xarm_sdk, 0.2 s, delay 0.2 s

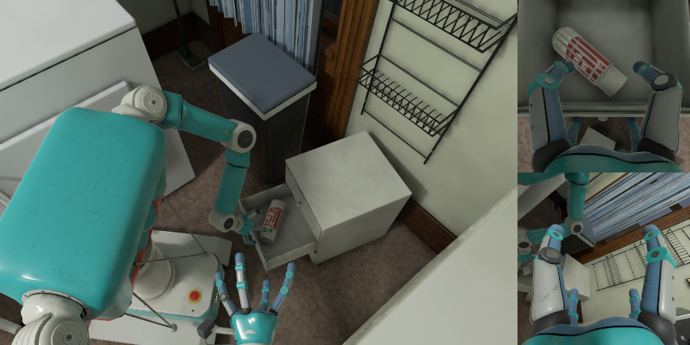R 436 -118 703, -13 99 -7, 94 14 29, 126, tips 0 -73 123, 72 0 123, 0 72 123, -72 0 123. L 366 227 103, 49 28 -82, 86 -33 40, 105, tips 0 59 123, 58 0 123, 0 -59 123, -60 0 123. Camera 500 -302 1369, -11 52 -85, 99 13 -5
right.set_servo_cartesian([436.2, -117.8, 702.5, 103.1, -72.4, 174.9])
right.set_gripper_position(850)
right.move_thumb(0.0, -72.5, 123.2)
right.move_index(72.4, 0.0, 123.3)
right.move_middle(0.0, 72.4, 123.3)
right.move_ring(-72.4, 0.0, 123.3)
left.set_servo_cartesian([366.4, 227.3, 102.8, 154.2, -23.8, 79.8])
left.set_gripper_position(706)
left.move_thumb(0.0, 58.6, 122.8)
left.move_index(58.4, 0.0, 123.1)
left.move_middle(0.0, -59.5, 123.0)
left.move_ring(-59.6, 0.0, 122.5)

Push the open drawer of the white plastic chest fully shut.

right.set_servo_cartesian([436.3, -117.8, 702.5, 103.1, -72.4, 174.9])
left.set_servo_cartesian([426.7, 261.1, 102.8, 154.1, -23.9, 79.9])
left.set_gripper_position(695)
left.move_thumb(0.0, 58.5, 122.9)
left.move_index(58.7, 0.0, 123.1)
left.move_middle(0.0, -57.5, 123.0)
left.move_ring(-57.7, 0.0, 123.9)
